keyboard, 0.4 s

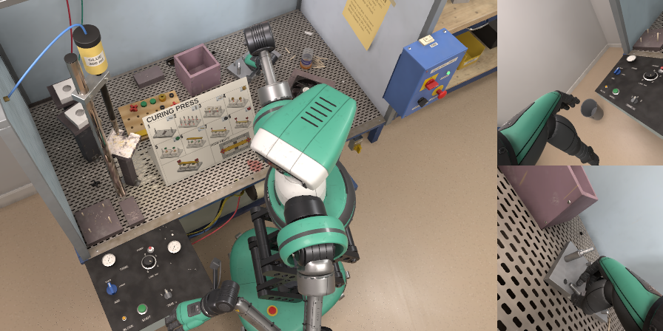R 87 1721 1524, 19 95 25, -69 -5 72, 7, tips 15 31 125, 16 62 125, 6 44 74, -10 40 66, -21 39 60. L -112 1503 396, 0 100 0, 99 0 17, 96, tips 15 12 123, 21 -106 124, 4 -106 125, -13 -107 122, -28 -104 102. Base. Camera 1758, 3 86 52, 100 -4 0

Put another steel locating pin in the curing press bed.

R> x7 thumb 0 7 0 index 0 -6 0
